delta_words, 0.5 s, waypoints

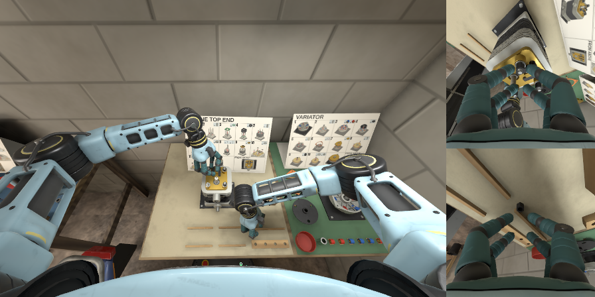R 129 679 126, 28 94 -20, 58 0 82, 21, tips 18 -19 131, 19 19 131, -19 18 131, -19 -19 131. L -44 506 293, 26 94 -22, 60 2 80, 16, tips 19 16 131, 19 -17 131, -19 -11 129, -19 12 129. Base. Head 0 52. Camera 1527, 0 79 62, 100 0 0

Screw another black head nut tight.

R right 0 close 1i500500500m500500500r500501500 L right 1 away 15 ccw 59 close 9t500496501i500505501m500501502r500499502 B500500500
